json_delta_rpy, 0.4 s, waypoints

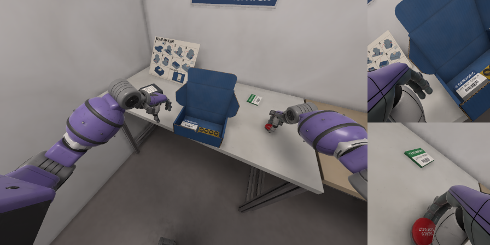R 661 -358 874, 0 0 -100, 96 -28 0, 45, tips 15 17 124, 24 77 125, 6 76 125, -10 40 60. L 513 194 998, 13 -4 -99, -95 29 -14, 63, tips 15 -7 124, 24 -86 125, 6 -85 126, -10 -40 66. Base. Head 12 47. Camera 132 17 1382, 67 14 -73, 21 -98 0

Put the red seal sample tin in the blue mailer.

{"right": {"position": {"x": -0.5, "y": 0.0, "z": 32.9}, "grip": 0.31, "thumb": {"thumb_x": 1.0, "thumb_y": 14.7, "thumb_z": -2.7}, "index": {"index_x": -1.0, "index_y": -8.4, "index_z": -1.0}, "middle": {"middle_x": 0.0, "middle_y": -7.3, "middle_z": -1.8}, "ring": {"ring_x": 0.0, "ring_y": 1.4, "ring_z": -2.6}}, "left": {"position": {"x": 0.4, "y": 0.1, "z": 0.1}, "thumb": {"thumb_x": 0.1, "thumb_y": -0.1, "thumb_z": 0.0}, "index": {"index_x": 0.0, "index_y": 0.2, "index_z": 0.0}, "middle": {"middle_x": 0.0, "middle_y": -0.1, "middle_z": 0.0}, "ring": {"ring_x": 0.0, "ring_y": 0.0, "ring_z": 0.1}}, "base": {"forward": 0.2, "left": 0.0, "turn_left": 0.0}}
